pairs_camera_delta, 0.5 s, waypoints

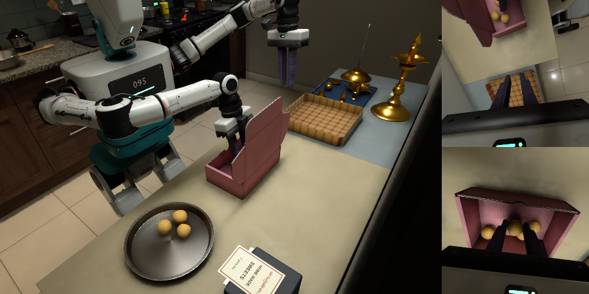R 75 45 878, 24 86 45, 63 -49 60, 39. L 226 -222 928, 11 87 48, -64 -31 70, 23. Camera 613, -5 -80 -60

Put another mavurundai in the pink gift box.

R: position x=+5 y=+18 z=+9 rotation rx=+0.1 ry=+0.3 rz=-0.3 grip=+15 | L: position x=-1 y=-1 z=+0 rotation rx=-0.1 ry=+0.3 rz=-0.1
